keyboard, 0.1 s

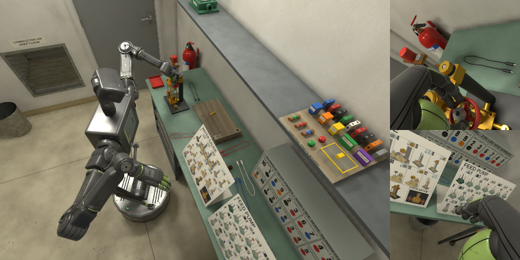R -142 908 378, -1 100 0, 100 0 -6, 96, tips 15 -12 123, 21 106 124, 4 106 125, -13 107 122, -28 104 102. L -106 997 1178, -1 100 1, -34 0 -94, 25, tips 16 -27 124, 24 -67 125, 7 -66 125, -10 -40 66, -21 -39 60. Base. Camera 2114, 3 80 60, 100 -4 0

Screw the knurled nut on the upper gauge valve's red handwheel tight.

L> x1 thumb 0 -1 0 index 0 3 0 middle 0 2 0
